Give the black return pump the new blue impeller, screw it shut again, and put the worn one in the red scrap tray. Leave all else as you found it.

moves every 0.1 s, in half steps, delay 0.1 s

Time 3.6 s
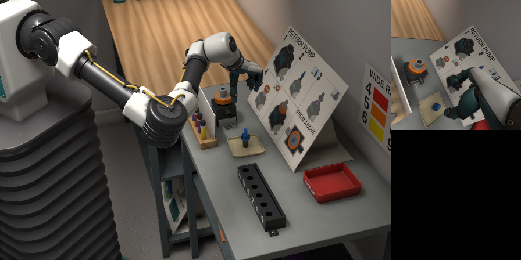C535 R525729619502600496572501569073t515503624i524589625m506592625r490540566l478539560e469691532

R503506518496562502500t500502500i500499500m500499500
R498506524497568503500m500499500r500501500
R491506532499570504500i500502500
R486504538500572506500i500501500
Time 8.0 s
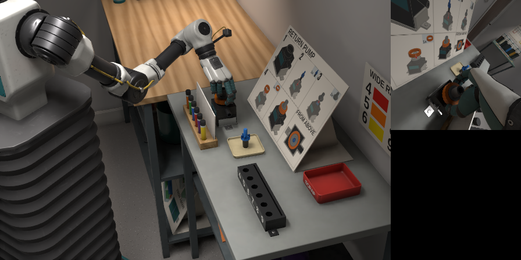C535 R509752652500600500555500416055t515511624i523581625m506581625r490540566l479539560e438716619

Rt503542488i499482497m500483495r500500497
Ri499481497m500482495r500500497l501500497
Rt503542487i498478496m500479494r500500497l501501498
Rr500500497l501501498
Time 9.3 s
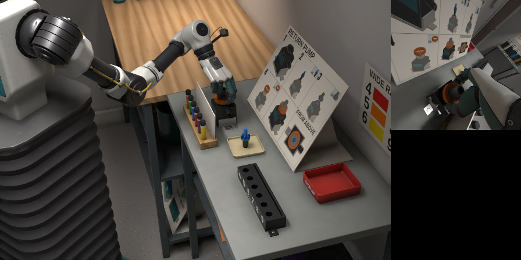C535 R509752652500600500566500425050t516515624i524580626m506580625r490541557l479541552e436718617

R497496500500392500500r500501499
R497496500500386500500
R497496500500384500500
R496496502501386498500r500502499
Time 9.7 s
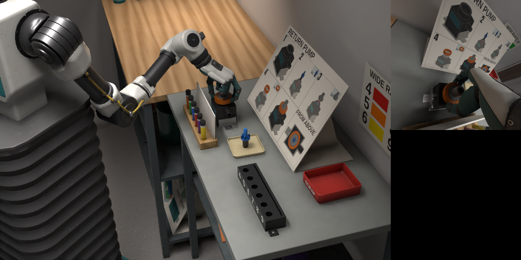C535 R509751652499600500599501486050t516515624i524580626m506580625r490542556l478542551e430728605

R496496502501386498500t501522496i499489499m500489498r500501500
R496496502500386500500t501500500i500499500m500499500r500499500
R496496502500386500500t501498500i500502500m500501500
R496498502500386500500m500501500
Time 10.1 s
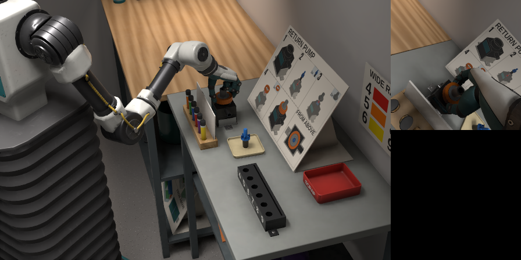C535 R509751652500600499580500559053t515513625i524581626m506581626r490542556l478542551e435731588

R496496502500386500500
R497496500500386503500t499511499i500496500m500495499r500499509l501497508
R498496499500386503500t500525496i499489499m500488498r500499507l501498506
R500496500500384503500t501538490i499482497m500482495r500501502l500500502
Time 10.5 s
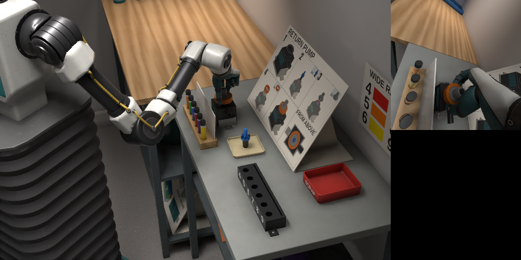C535 R508751652501600499516501599052t517514625i524580626m506581625r490540561l479539556e450725575

R500496500502384501500t501537489r500500497l500500498
R499496502502384501500t500531492i499486498m500485496r500500497l500500498
R497496503502398501500t499525495i498490499m499489498r500500497l500501498
R496494505499418502500t499518497i498493499m499491498l501501498
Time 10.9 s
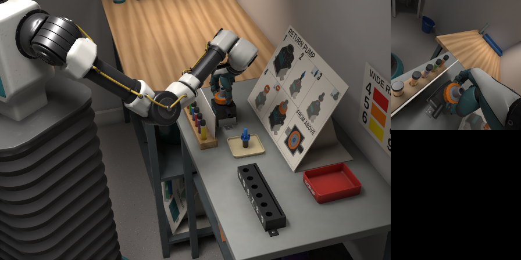C535 R509751652501600500443500582050t517515624i524579625m507580625r490541560l479540555e462715584

R496494505499446502500t498514498i499495499m500494499r500501497l500501498
R496494505499472502500t497510498i500497499m500496499l500501498
Rt496508499i500498500m500497500
Rt496509499m500496499r499501499
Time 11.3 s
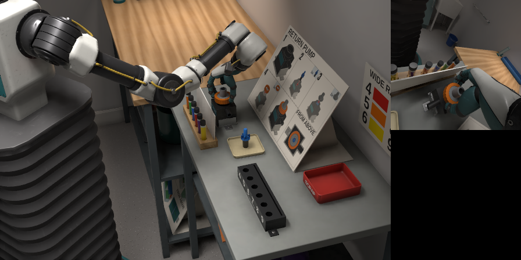C535 R509751652500600500420500559051t518514624i524580625m506581625r490542557l478541552e465708597

R495496503t496514498i499495500m500494499r499501500
R497496500500500500500t497521497i499491499m500491498
R497496500i499492499m500491498r500501500
Rt498521496i499491499m500490498
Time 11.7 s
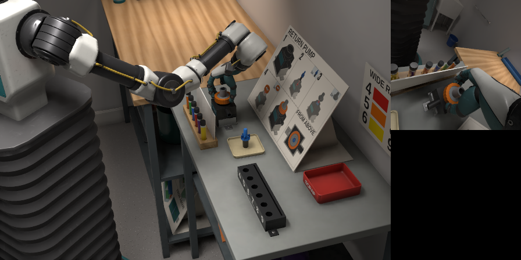C535 R509751652500600500419500559051t517515624i524580625m506581625r490542557l478542552e465708597

Rr500501499l500500499
Rt498518497i499493499m500491498
R495496503500502500500t499507500i500497500m500496500l501500500
R495496503499506502500t500499500i500501500m500501500r500500501l500500501
R495496503499522502500t500497500i500503500m500503500
R495496503499542502500t500496500i500505500m500505500
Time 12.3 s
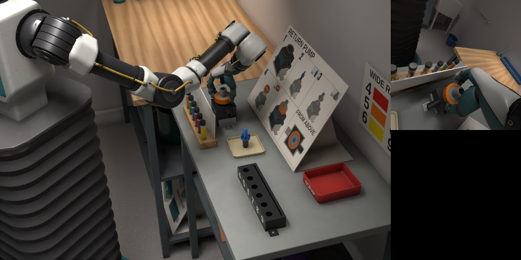C535 R509751652500600501421500561054t518512625i524581625m507581626r490543557l478542551e465708596

R496498499497570500500i500504500m500503500
R497498497498594499500
R497498497500610500500
R494496500503614500500t499499500r500499502l500500501
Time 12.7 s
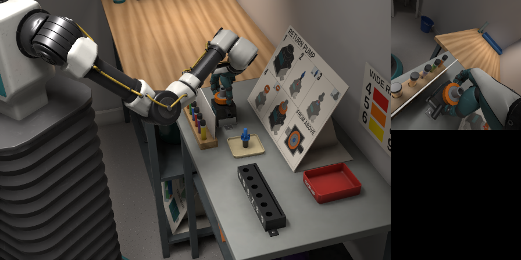C535 R509751652501600499460501592061t517509625i524585625m507585626r490543557l478542552e462715585

R494496500500612500500t498499500r500497504l501497503
R496498502500614500500t498500500r500497504l501498504
R497498503500614500500r500500502l501499502
R499498502501614498500r500500502l500500502
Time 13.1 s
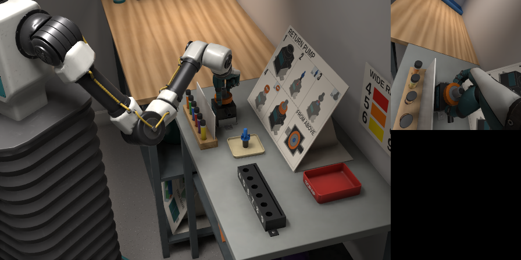C535 R509751652500600500536500593062t516508625i524585625m507585626r490540561l478539555e451725575

R499496502498612499500r500500502
R497498500497612500500r500500502l500500502
R497498500497612500500r500500502
R496500502497614500500r500500502l501500502
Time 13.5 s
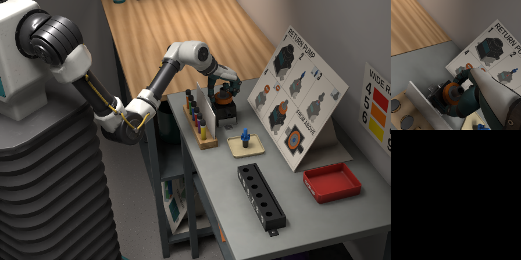C535 R509751652500600501590500543061t515509625i524585625m507585626r490541563l478539557e435731587

R496500502497614500500r500500502
R496498502497614500500r500500502
R497496500497616500500l500500501
R497496500497612500500t500503500i500496500m500496500
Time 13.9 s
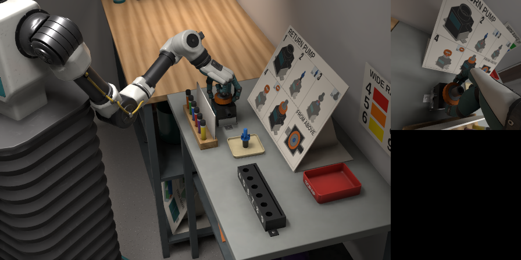C535 R509751652500600501595500468061t515509625i524585625m507585626r490541566l479539559e430728604

R497496500497596500500t500504500i500495500m500495500
R496494502497574500500i500495500m500495500
R494494500499546502500t499504500i500496500m500499500
R494494500500522500500t500502500i499498500m500498500
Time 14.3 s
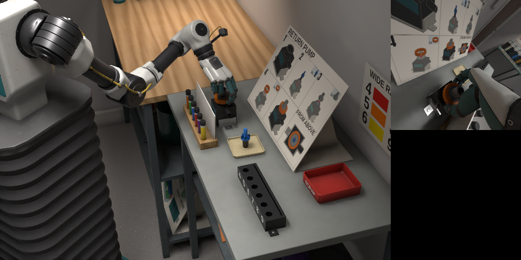C535 R509751652500600500560500420054t515512625i524581626m507581626r490541566l478539559e436718617

R496496499500490500500t501518498i498490499m499490498r500500498l501500498
R494496500500462500500t502533492i498483497m499483495r500500497
R496496499500430500500t502538489i498479496m499480494r500500497l501500497
R496496499500404500500t501532492i498482497m500483495r500500497
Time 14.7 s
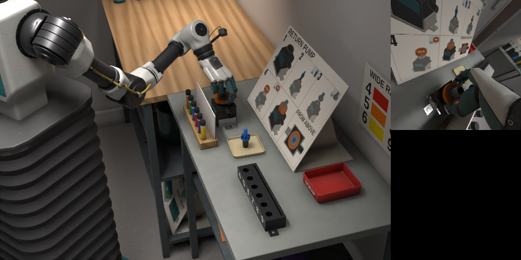C535 R509751653500600500569500427050t516515625i524580625m506580625r490540564l479539558e436719617

R496494499500390500500t500525495i498486498m501487497r500500497l501500498
R497496500500384500500t499517497i499490499m501490498r500500497l500500498
R497496500500384500500t499511498i499493499m501493498r500500497l500500498
R497496500501386498500t498506499i499495500m501495499l500500498
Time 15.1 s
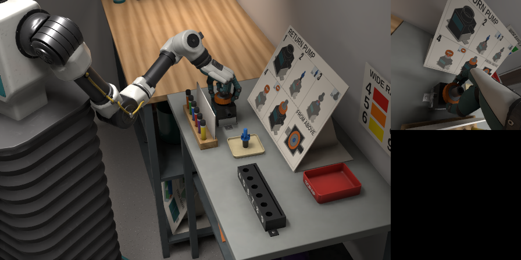C535 R509751652499600500600501492051t516515625i524580625m506580625r490540560l479539555e430728604

R497496500501386498500t499504499i499496499m500496499r500501497l500501498
R494494500501384498500t499506499i499495499
R494494500500382500500t500512499i499493500m500493499l500501499
R494494500500382500500t501520497i499489499m500489498r499501499l500501499
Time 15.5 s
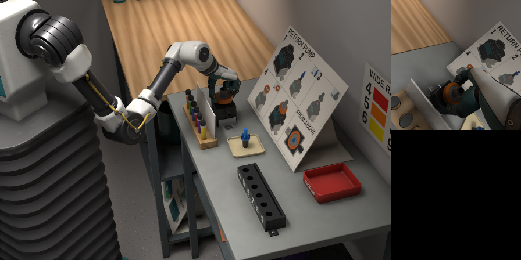C535 R509751652500600499577500563052t514514624i524581625m506581625r490541557l479540552e436731587

R496494499502384501500t502522497i499488499m500488498
R497494500502384501500t502520497m501489498r500501499l500501499
R497494500502384501500t502518497i499490499m501490498r500501499
R497494500502386501500t501516498i499492499m501491498
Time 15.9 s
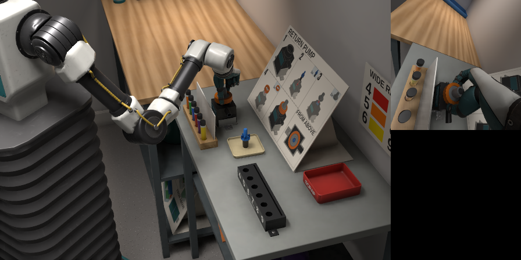C535 R509751652501600499510501599051t514514624i524580625m506580625r490542556l478541551e452724575

R497494500502386501500t501514498i499493499m500493498
R496494502502388501500t502513499m500493499
R494494500502402501500t502512499i499494500m500494499
R494494500500424500500t501513499
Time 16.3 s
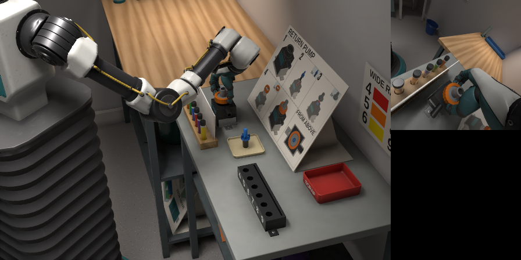C535 R509751652500600500439500579051t515513624i524579625m506579625r490543556l478542551e463714586

R494494500500454500500t501516498
hold
R496494499500496500500
Rt500515498m501495499
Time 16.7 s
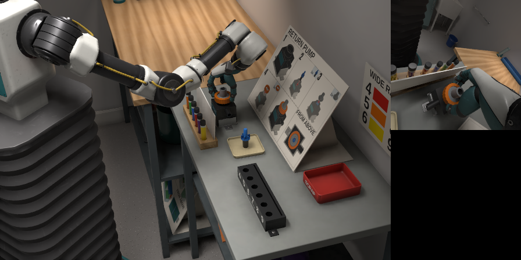C535 R509751652500600500419500559051t515513625i524579626m506579625r490543556l478542551e465708597

hold
R496496499500500500500
hold
hold
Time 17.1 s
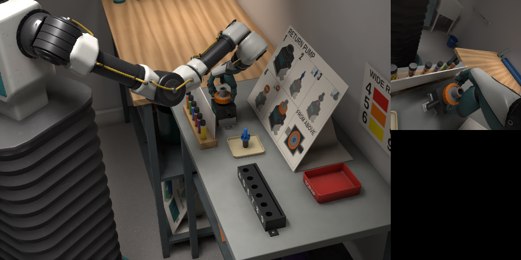C535 R509751652499600500419499558051t514513624i524579626m506579625r490543556l478542551e465707597

hold
R497496500500504497500t501510499i500496499m500496499
R497496500500510497500t500503500i500499500m500499500
R497494500500528497500t500499500i500501500m500501500
R497494500500548500500t500497500i499504500m500503500
R498496499500576500500t500496500i499505500m500505500
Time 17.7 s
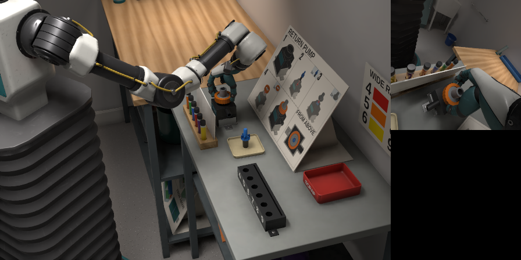C535 R509751652500600500423500564054t513511624i524580626m506580626r490543556l478542551e465709595

R498498499500598500500i500504500
R497498497501610498500t501499500i500503500r500499501l500499501
R494498500501612498500i500501500r500497503l500500503
R496498502500614500500r500498506l500499503
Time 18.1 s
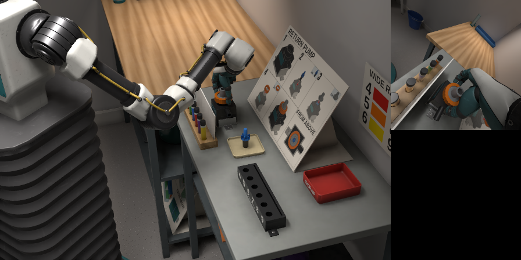C535 R509751652500600499473501596062t513508624i523585626m506585626r490542556l478541551e460718579

R497498503500614500500t501501500l501497504
R497496503501612498500r500500503l501498504
R497498500500612497500r500500502l500500503
R497498500498614499500r500500502l500501503
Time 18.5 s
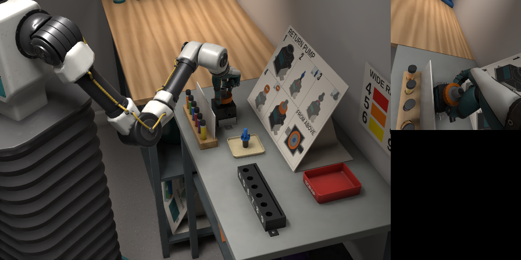C535 R509751652500600500547500588061t514508624i523585626m506585626r490540562l479539556e446728577

R497500500497616500500r500500502l500500502
R499498502497614500500r500500502
R499498502497612500500r500500502
R497498500497614500500
